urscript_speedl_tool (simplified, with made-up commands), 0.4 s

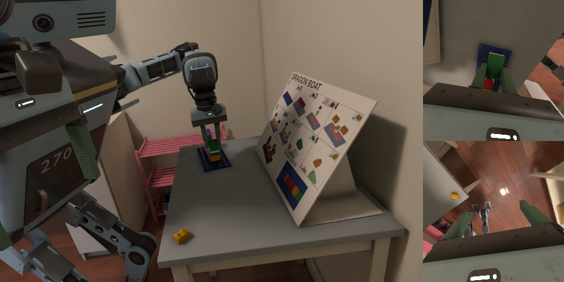R -201 141 238, 0 100 0, -32 0 -95, 110. L -46 336 785, 0 100 0, -98 0 -18, 30. Base. Camera 423, -6 39 92, 99 15 0

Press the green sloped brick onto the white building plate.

right: speedl(in_tool([0.000, 0.000, 0.000, 0.00, 0.00, 0.00]), a=5)
right: rq_move(0)
left: speedl(in_tool([0.000, 0.000, 0.000, 0.00, 0.00, 0.00]), a=5)
left: rq_move(143)
set_base([0.000, 0.000, 0.000])
